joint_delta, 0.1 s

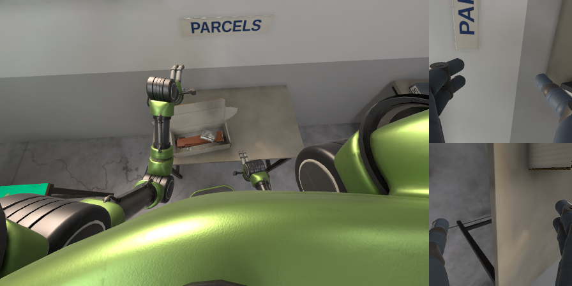R joints -1 -37 109 0 -77 3, 269 -223 887, 57 -2 -82, 82 -4 57, 126, tips 0 -75 145, 12 74 147, -12 74 147. L joints -21 11 120 -1 -103 5, 622 29 1263, 89 -26 -38, -37 8 -93, 87, tips 0 52 146, 12 -52 147, -12 -52 147. Torso joints 834. Base. Head -12 69. Camera 88 -13 1814, 35 -7 -93, -20 -98 0

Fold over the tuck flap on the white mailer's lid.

R483507504501489502499t500506500i500494500m500494500 L497495502501487504501t500500500i500500500m500500500 B500500500
